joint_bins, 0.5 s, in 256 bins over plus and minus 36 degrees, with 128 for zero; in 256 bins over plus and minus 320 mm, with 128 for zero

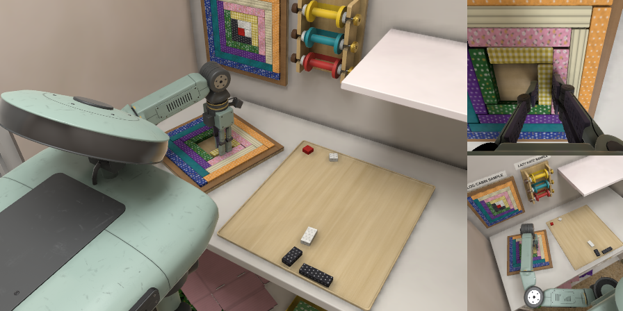R joints -71 102 78 94 77 100 -7, 705 200 41, 0 0 -100, -31 -95 0, 24. Torso joints 496. Base. Camera -198 -526 939, 62 47 -63, 56 -82 -6

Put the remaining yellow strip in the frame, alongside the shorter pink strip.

128 128 128 128 128 128 128 74 128 128 128 128
